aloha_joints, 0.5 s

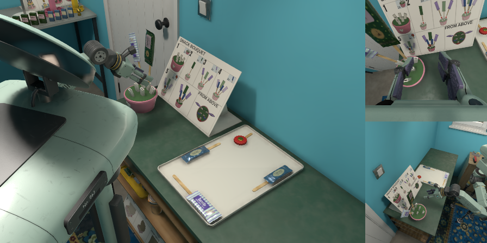R joints -74 83 60 111 89 72 10, 782 86 229, 64 -40 -65, -64 -74 -18, 58. Torso joints 591. Base. Camera -305 -457 923, 75 26 -61, 33 -94 0
[-1.292, 1.448, 1.042, 1.935, 1.557, 1.250, 0.175, 0.48, 0.591, 0.000, 0.000, 0.000]

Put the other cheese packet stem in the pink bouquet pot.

[-1.204, 1.667, 1.078, 2.216, 1.530, 1.420, 0.088, 0.48, 0.591, 0.000, 0.000, 0.000]
